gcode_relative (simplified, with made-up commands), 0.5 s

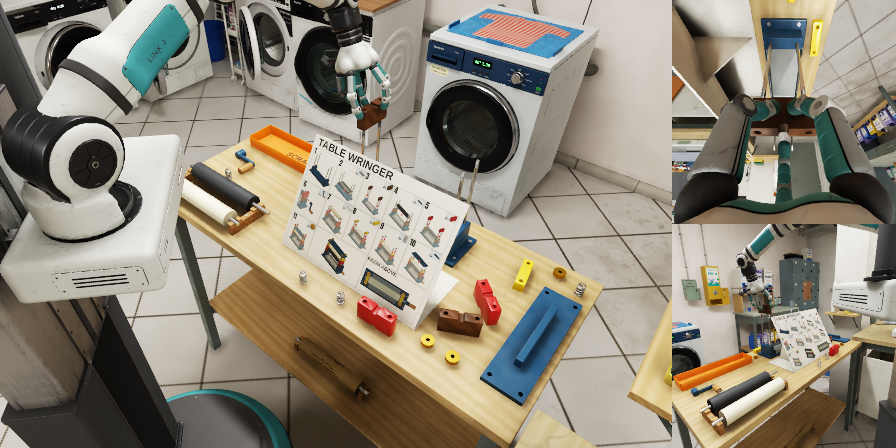R 570 467 310, 24 -27 -93, 94 -17 29, 65, tips 0 -21 147, 19 -6 147, 32 41 149, -29 40 146, -50 -18 150. Base. Camera 359 -593 879, 9 74 -67, 99 -13 -1

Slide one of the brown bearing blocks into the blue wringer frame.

G91 G1 X-0.2 Y0.1 Z-11.1 A0.0 B0.0 C0.0 S50.2
